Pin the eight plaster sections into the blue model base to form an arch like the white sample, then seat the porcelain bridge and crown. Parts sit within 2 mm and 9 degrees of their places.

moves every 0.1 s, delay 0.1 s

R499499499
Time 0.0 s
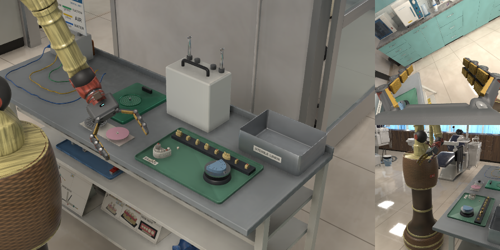C533 R461750613556552436418531452132e381620638

B501498500
B504493500
B509485500
B514478500
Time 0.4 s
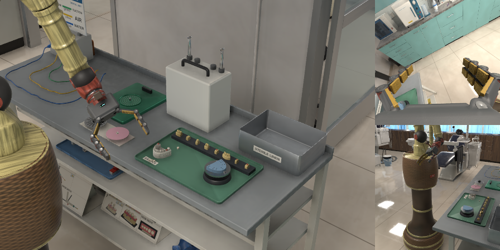C533 R462750613557552436418531452132e382620637

R503500496 B518471500
B521464500
B525458500
B528452500
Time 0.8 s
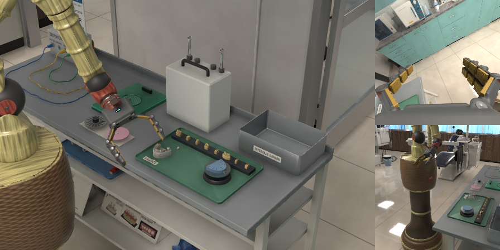C533 R476750604556552436418531452132e395621630

B531448500
B534444500
B536441500
B536439500
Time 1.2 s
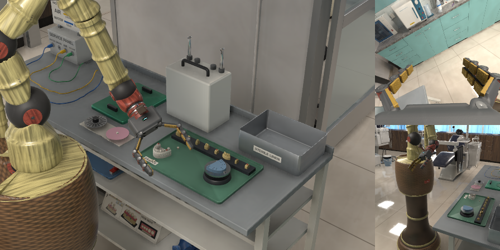C533 R498750591557552436418531452132e416620618

B537438500
B537438500
B537439500
B536441500
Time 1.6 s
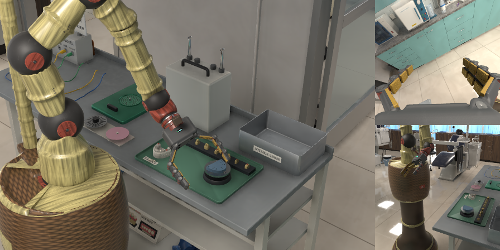C533 R525750576556552436418531452132e442620602

B534443500
B531447500
B529452500
B526457500
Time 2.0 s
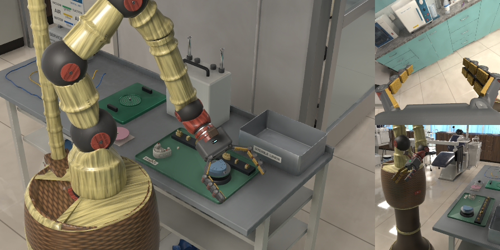C533 R549750562556552436418531452132e466620588

B522463500
B518469500
B514476500
B510483500
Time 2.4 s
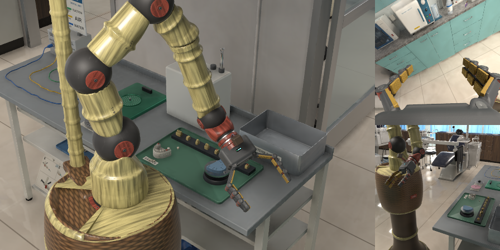C533 R564750553556552436418531452132e482620578

B505491500
hold
hold
hold
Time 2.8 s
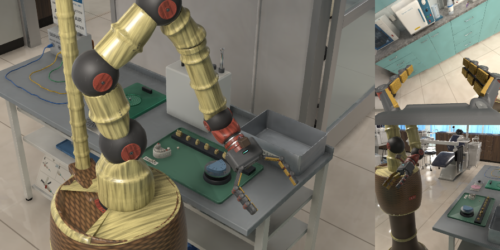C533 R567750551556552436418531452132e487620576

hold
hold
hold
hold
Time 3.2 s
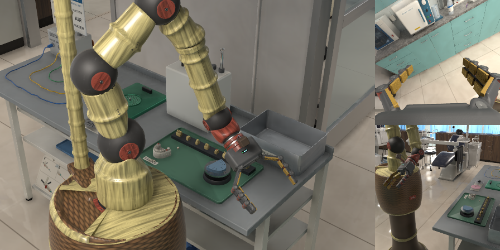C533 R567750551556552436418531452132e487620576

hold
hold
R500500501500500500460
R502501505500500502460
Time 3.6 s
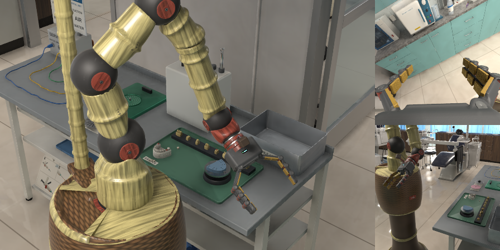C533 R567750551556552436418531452132e487620576

R506505514501500504460
R510510525503500507500
R512519541505499510500
R513525554507498512500
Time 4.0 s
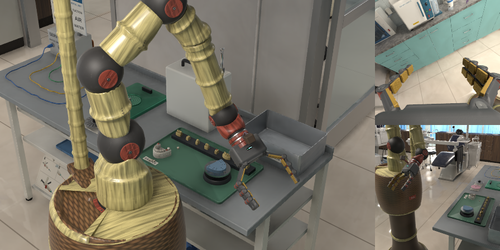C533 R570754559552558437415525453129e491621579

R513528563509497513460
R511528567511495512460
R508527570513494511460
R505526571513494511460
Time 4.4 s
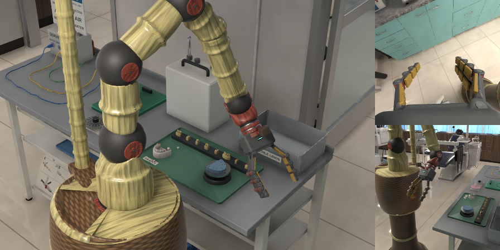C533 R575767587543573447414516452096e502625591

R504524571513493510460
R503523572512493509460
R501521572511493509460
R498520572510493509500
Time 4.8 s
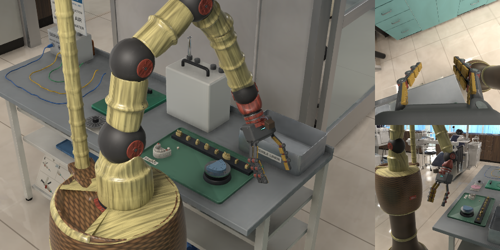C533 R577777618536586463416512446089e508630603

R493519571509493508460
R489519570509494508460
R484519568508494509462
R480519566507494510500
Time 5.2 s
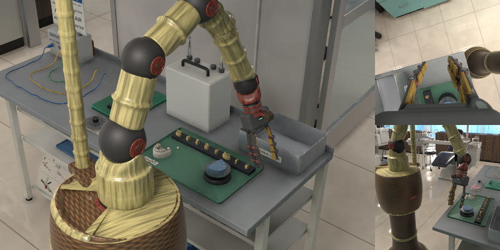C533 R573786649527593476420508440056e511637617

R475519565506493511500
R472518565506493511500
R469517564507493511500
R468517562507493510500
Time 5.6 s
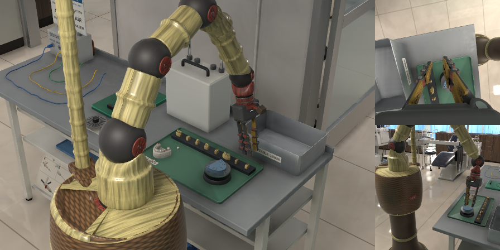C533 R563795678514598484426500433031e512647631

R469516557508493509500
R471517551508493508500
R476518542508495506500
R482520532507496504500
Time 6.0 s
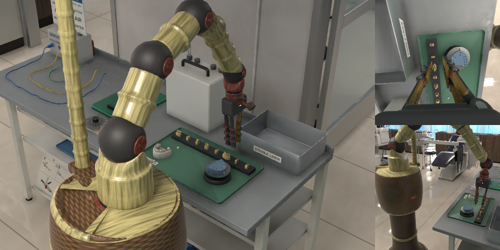C533 R550803702504600494433498426031e510656642

R488521520505497503500
R493521510504499502500
R497518503
R500512500
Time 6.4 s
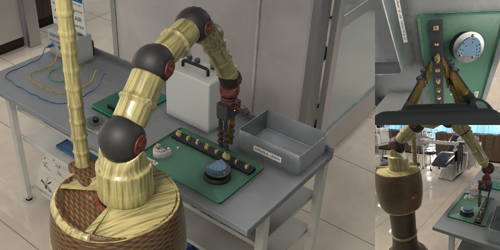C533 R545813710500600499435499424031e510665648

R500507498
R499503498
hold
hold
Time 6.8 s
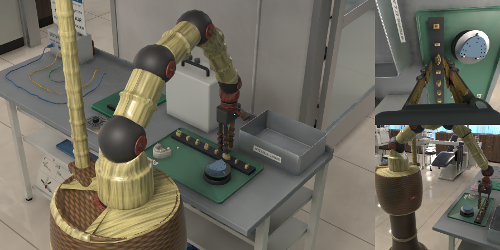C533 R545816710500600500435500424031e510668649

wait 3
R500496497
hold
hold
R499498498
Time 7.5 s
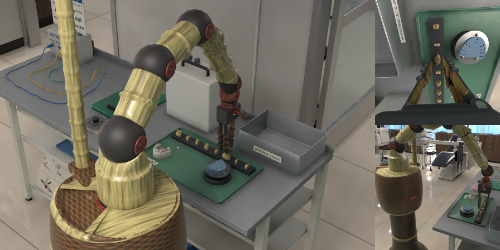C533 R545816710500600500435500424031e510668649

hold
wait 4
R500499498
R500502498
R500507498
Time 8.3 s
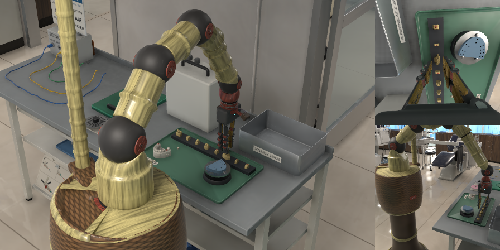C533 R545816710500600500435500424031e510668649

R500511498
R500513499
R500513499
R500510499
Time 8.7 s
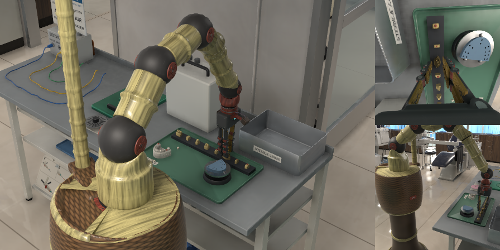C533 R546821710500600500435500424031e511672650

R499507498500499500483
R499503498
R500500498
hold
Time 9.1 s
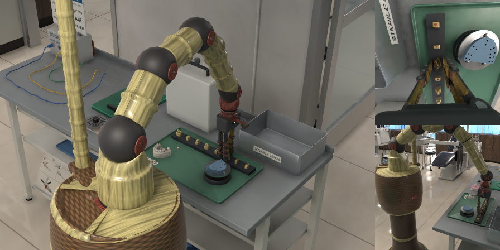C533 R546825710500600500436500424031e512675651

R500498499501500500481
R499498499
hold
hold
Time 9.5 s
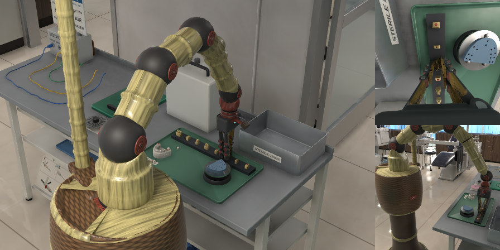C533 R546825710500600500436500424020e512675651

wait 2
R500495499
R500491499
R499480498500499500500
R498471495500496500500
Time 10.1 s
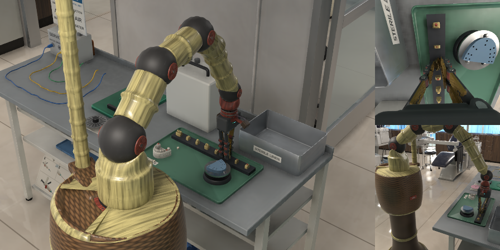C533 R546824710500600500436500424020e512674650

R497467489500487500500
R496470480499476500500
R494479471499464500500
R492488464500454500500
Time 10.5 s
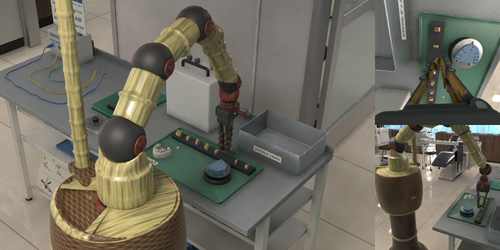C533 R545812706500600500451501413020e510663646

R490496461500449501500
R491497462500449501500
R492498465499455500500
R493498470499461500500
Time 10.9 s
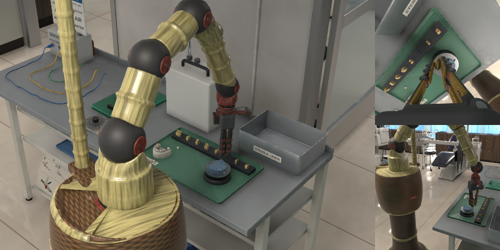C533 R541809690500600501520501402020e509654638

R494498478499471500500
R496499484500480500500
R498499491500488500500
R499498494
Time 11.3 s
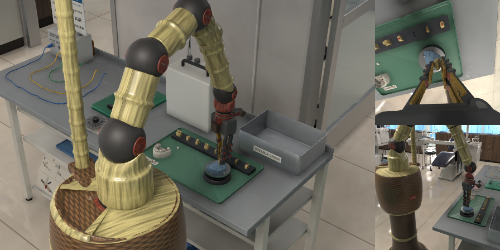C533 R539809681501600500560500420020e508651635

R500497497500499500500
hold
R499498499
hold
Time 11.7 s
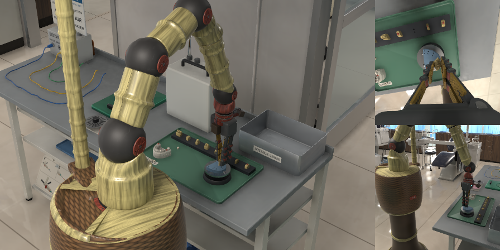C533 R539809680500600500564500423020e509650634

hold
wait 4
R500499499
R501502499
R501503499
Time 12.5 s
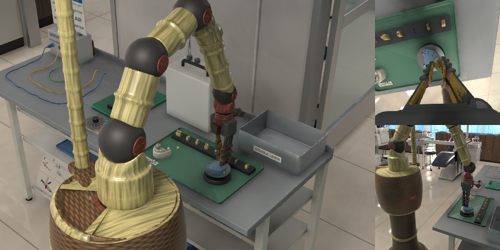C533 R539810680500600500564500423020e508650634

R500503499
R499502499
R499502498
R500501498
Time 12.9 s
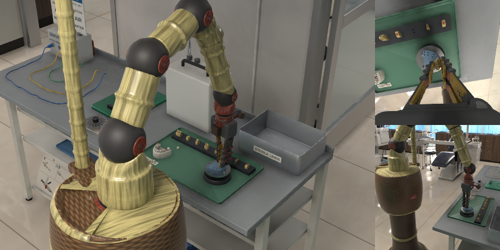C533 R539812680500600500564500423020e509652635

R500501498
R500502499
R499503499
R499503499
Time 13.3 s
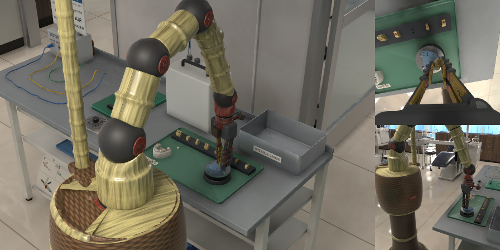C533 R539813680500600500564500423020e510653635

R500502499
R500502498
R500501498
R499501498
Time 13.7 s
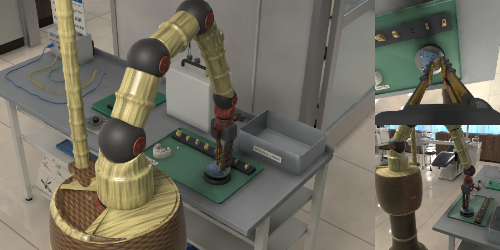C533 R539815680500600500564500423020e510654636

hold
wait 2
R500498499
hold
hold
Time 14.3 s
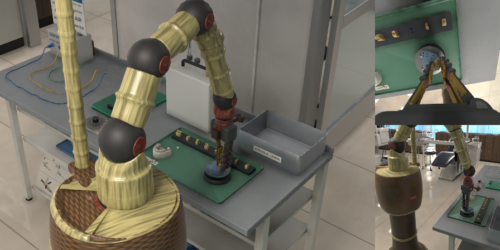C533 R539815680500600500564500423020e510655636

hold
hold
R499498498500500500510
R500498498500500500505
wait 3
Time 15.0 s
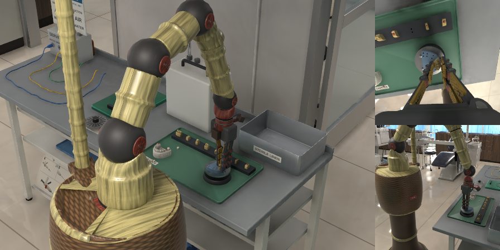C533 R539815680500600500564500423022e510655636

hold
hold
hold
hold
hold
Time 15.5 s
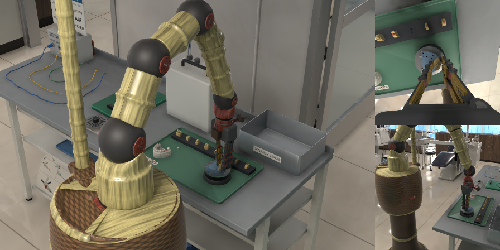C533 R539815680500600500564500423025e510655636

R499496499
R499492499500500500507
R499486499
R500482499500501500500
R499483504500505500500
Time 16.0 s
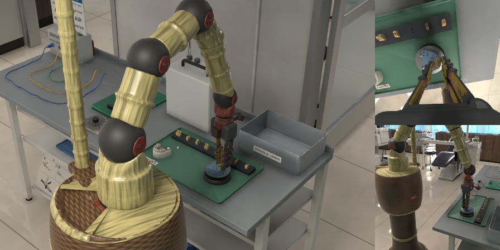C533 R539813680500600500564500423025e509653635

R496489511500511500500
R492494525500522500500
R489497539500534500500
R486499550500544500500
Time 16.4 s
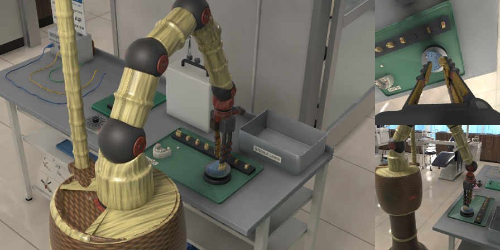C533 R538808685500600500550500413032e507651636

R484499555500549500500
R483500555500550500500
R484503552501548499500
R486510544501541499500
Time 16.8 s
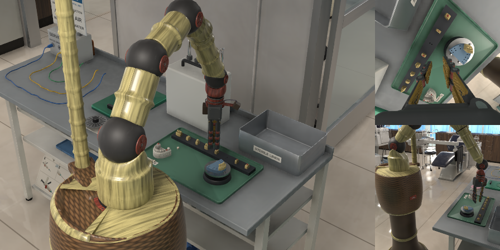C533 R531808708500600499484499401032e502659647

R489516535501534500500
R492519524501524500500
R496517515501515500500
R497511507502508500500
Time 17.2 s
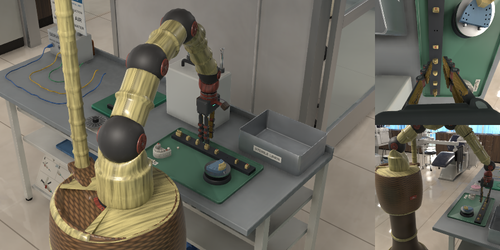C533 R526815725500600499438499422032e499671656

R499504502
R499500499501501500500
hold
hold
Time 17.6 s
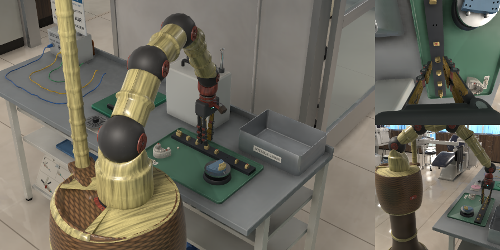C533 R526819727500600500432500427032e498675658

R500498499
hold
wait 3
R500500498
R499502498
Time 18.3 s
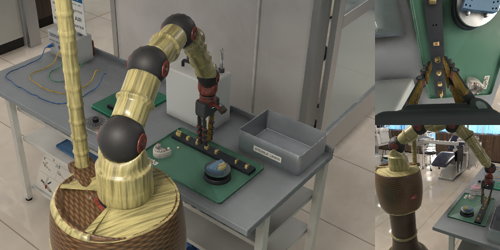C533 R526819727500600500432500427032e499675658

R499506498
R499509499
R499510498
R499508498500500500483
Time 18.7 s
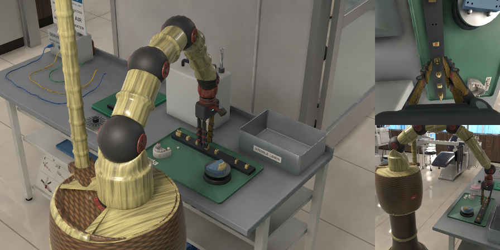C533 R526822727499600500432499427032e499677658

R499504498
R499501499
hold
hold
